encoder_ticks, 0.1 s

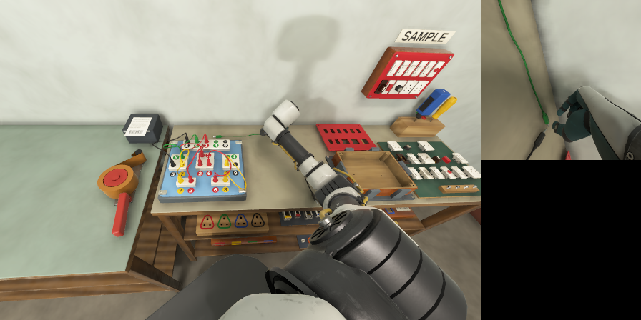R joints 16 47 85 7 -66 6, 472 -640 43, -15 -56 -81, 96 -26 0, 5, tips 15 33 124, 16 61 126, 7 43 75, -10 40 66, -22 39 59. Torso joints 284. Base. Head -38 46. Camera 95 -55 578, 48 -42 -77, -61 -79 5
2226,2581,3017,2123,1297,2111,5,15,33,124,16,61,126,7,43,75,-10,40,66,-22,39,59,284,0,0,2048,1616,2573

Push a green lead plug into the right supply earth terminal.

2236,2547,3006,2056,1294,2110,5,15,33,124,16,61,126,7,43,75,-10,40,66,-21,39,60,284,0,0,2048,1616,2573
